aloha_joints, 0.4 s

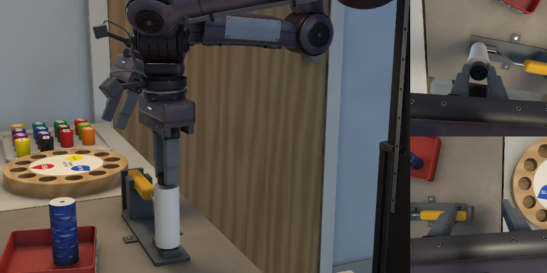R joints -12 0 6 113 -7 -75 6, 474 -265 183, 42 -4 -91, -9 -100 0, 70. L joints 54 2 -67 53 -81 -40 125, 497 -13 144, 0 0 -100, -9 -100 0, 26. Torso joints 945. Base. Camera 913 781 428, -51 -83 -24, -85 53 -1
[0.947, 0.035, -1.173, 0.931, -1.421, -0.703, 2.187, 0.24, -0.211, -0.002, 0.113, 1.964, -0.114, -1.313, 0.104, 0.63, 0.945, 0.000, 0.000, 0.000]

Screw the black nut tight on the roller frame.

[1.029, 0.051, -1.347, 0.956, -1.374, -0.544, 1.307, 0.00, -0.210, -0.004, 0.115, 1.964, -0.115, -1.313, 0.103, 0.63, 0.945, 0.000, 0.000, 0.000]
